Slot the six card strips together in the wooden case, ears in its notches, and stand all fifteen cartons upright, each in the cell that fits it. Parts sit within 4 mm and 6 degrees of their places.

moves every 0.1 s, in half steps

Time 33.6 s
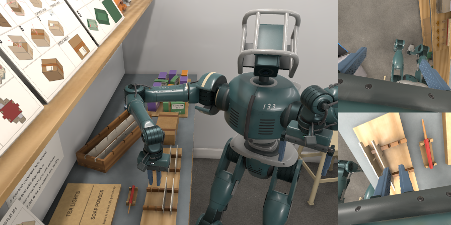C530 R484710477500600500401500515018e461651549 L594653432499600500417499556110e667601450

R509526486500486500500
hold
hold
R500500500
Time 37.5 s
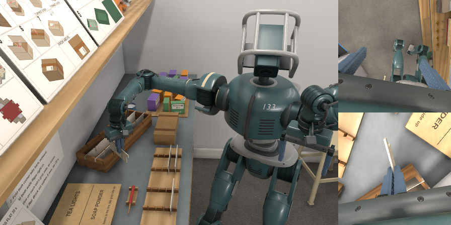C530 R442705527496600501426498433002e470654596 L594653432499600500417499556110e667601450

R416500586506458503500
R420500582506460503500
R428502572503464503500
R441508557501470501500
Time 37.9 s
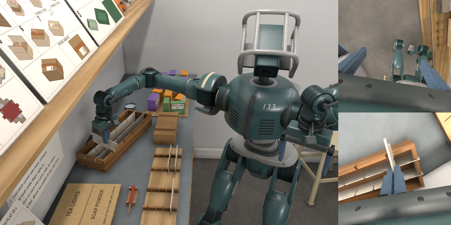C530 R425705544494600502448499414002e474654602 L594653432499600500417499556110e667601450

R457516542503478500500
R475518523503486500500
R490518509501494501500
R497510503
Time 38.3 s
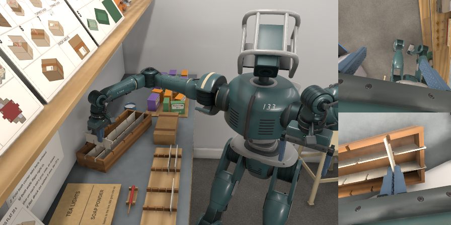C530 R418709550494600503458500409002e474654603 L594653432499600500417499556110e667601450

hold
hold
hold
R501502499
R503508497
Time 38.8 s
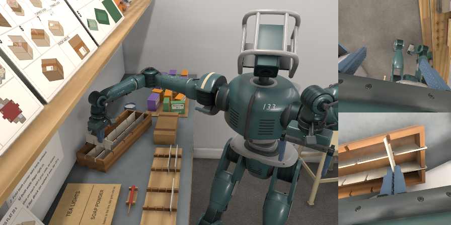C530 R419710550493600503458500409002e474654603 L594653432499600500417499556110e667601450

R503510497
R501512499
R501512499
R500512500
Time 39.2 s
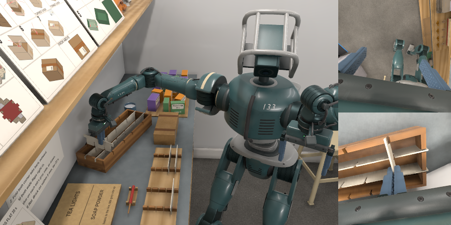C530 R419712549493600503458500409002e474654603 L594653432499600500417499556110e667601450

R500512500
R500512500
R500512500
R501510499
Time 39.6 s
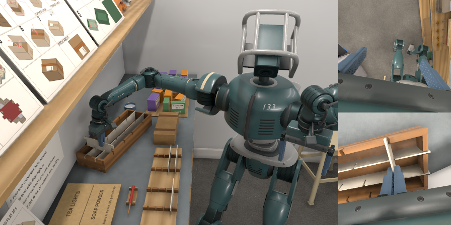C530 R419715549493600503458500409002e474655603 L594653432499600500417499556110e667601450

R503510497
R503510497
R501510499497500494500
R501512499496500490500
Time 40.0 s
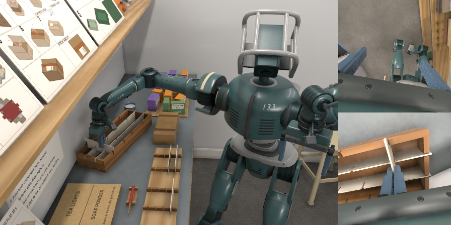C530 R419717549496600502458500409002e474655602 L594653432499600500417499556110e667601450

R500512500496498490500
R500512500497498494500
R499512501497500497500
R499512501
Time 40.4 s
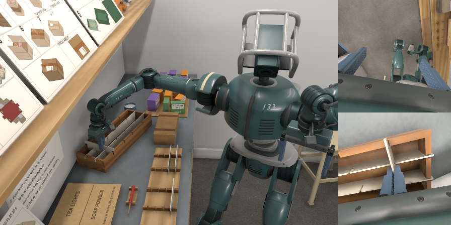C530 R419719549500600499458499409002e473655601 L594653432499600500417499556110e667601450

R499510501499500499500
R500510500
R500512500
R500512500
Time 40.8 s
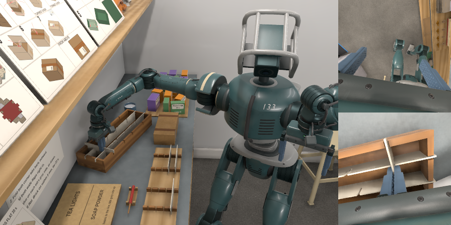C530 R419722549500600499458499409002e473655601 L594653432499600500417499556110e667601450

R500512500
R500512500
R500512500
R500512500
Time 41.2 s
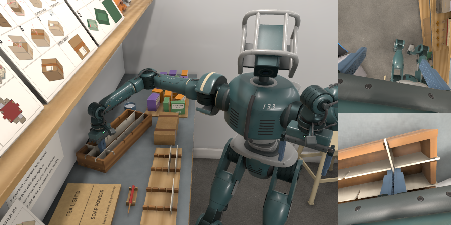C530 R419724549500600499458499409002e473655600 L594653432499600500417499556110e667601450

R500512500
R500512500
hold
R497502500500500500500
R500502500
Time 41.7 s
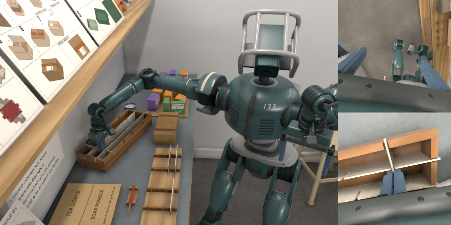C530 R419725549500600499458499409002e473655600 L594653432499600500417499556110e667601450

hold
hold
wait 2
R500502500501500499513
hold
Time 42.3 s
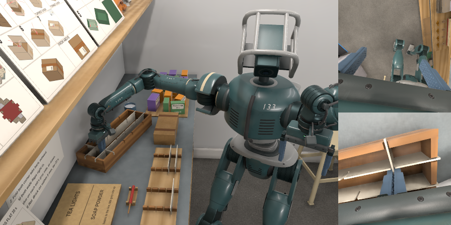C530 R419725550500600499458499409004e473655600 L594653432499600500417499556110e667601450

hold
R501500499
hold
R500492500
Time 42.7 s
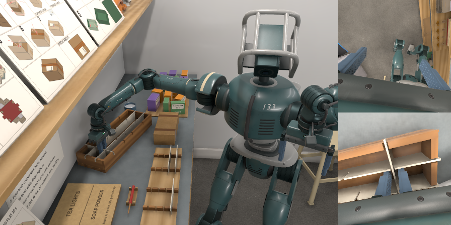C530 R419725549501600499458500409015e472655600 L594653432499600500417499556110e667601450

R500480500
R500456500
R501430499
R521430484500486500500
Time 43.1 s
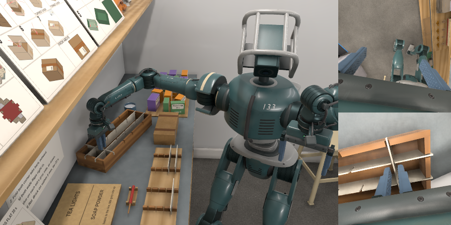C530 R419716549501600499458500409015e473655601 L594653432499600500417499556110e667601450

R550450462500466500500
R573474444501450501500
R583490434500442500500
R589500432500440500500
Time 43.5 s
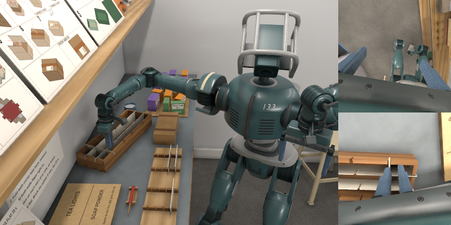C530 R433709539500600500490500401015e474654602 L594653432499600500417499556110e667601450

R588502430500440500500
R588500430500440500500
R589500432501440499503
R589500432500440497500
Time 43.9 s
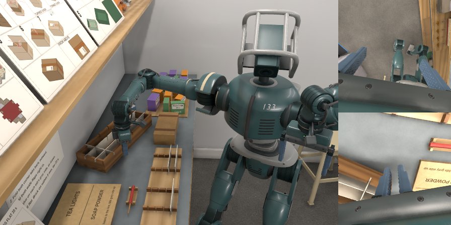C530 R452709524499600500534500406015e471655597 L594653432499600500417499556110e667601450

R588500430499440499500
R588502430500440500500e473498441 Le499500499
R588502433500440500500
R586498431500440500500
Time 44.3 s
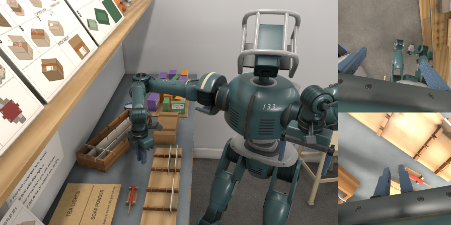C530 R471709509499600500571500430018e465655584 L594653432499600500417499556110e667601450

R589500432501440499500
R589500432500440500500
R588502433500442500500
R579510438500446500500e493502406
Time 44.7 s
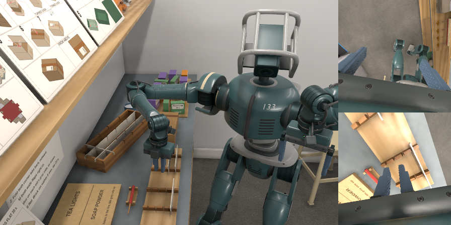C530 R490709495499600500595501468018e461656564 L594653432499600500417499556110e667601450

R567522446499454499500e499504419
R545528464499470499500
R522530483500486500500
R504522496500496500500
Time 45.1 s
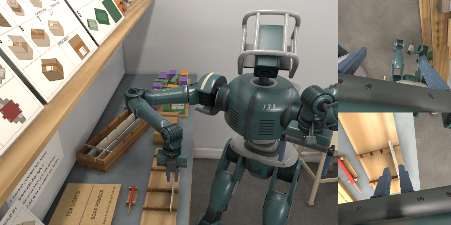C530 R500714487499600500600501491018e461657551 L594653432499600500417499556110e667601450

R500512500
hold
R500500500
hold
R500504497
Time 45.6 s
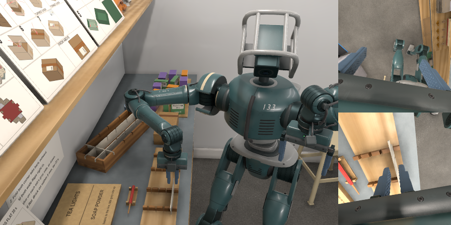C530 R500716487500600500600500491018e461658551 L594653432499600500417499556110e667601450

R500512494
R499524490
R498536489
R498540491
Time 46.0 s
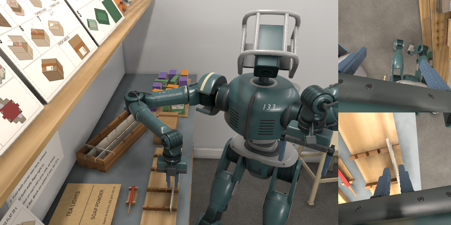C530 R500721485500600500600500491018e461660549 L594653432499600500417499556110e667601450

R500534497499498499500
R501526499
R500516500500500500500
R500508500
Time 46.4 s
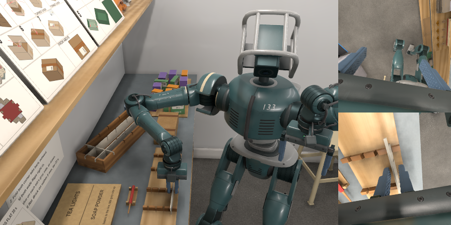C530 R500726484500600500600500492018e461663549 L594653432499600500417499556110e667601450

R500504500500500500482
hold
hold
hold
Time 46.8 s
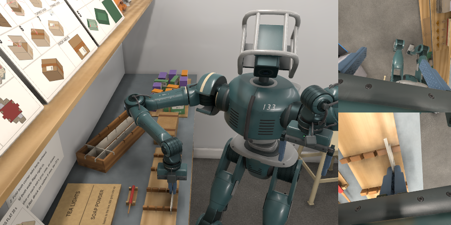C530 R500727484500600500600500492002e461663549 L594653432499600500417499556110e667601450

hold
R500490500
R500478500
R500456500
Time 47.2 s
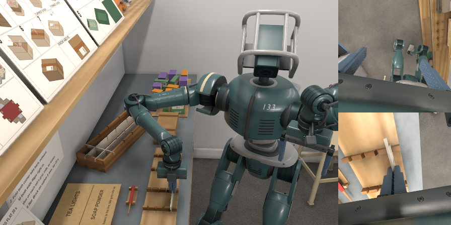C530 R500725484500600500600500492002e461662549 L594653432499600500417499556110e667601450

R500432500
R487414501500510500500
R467410503501522501500
R442426505501538501500
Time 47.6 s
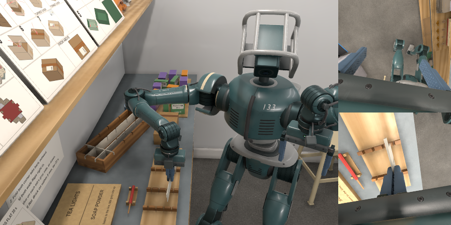C530 R496708485500600500599500485002e461656551 L594653432499600500417499556110e667601450

R423452505500552503500e497474538
R412470508500558503500
R409476507500560503500
R411476506498560504500
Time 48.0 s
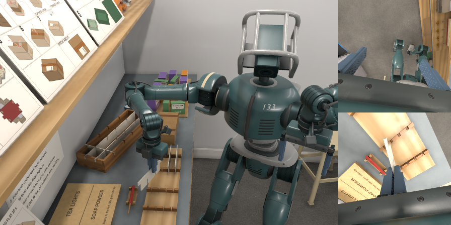C530 R479700486499600501585502447002e460652558 L594653432499600500417499556110e667601450

R409476505498560504500
R411476506498560504500
R409478507498560504500
R411478506496560504500
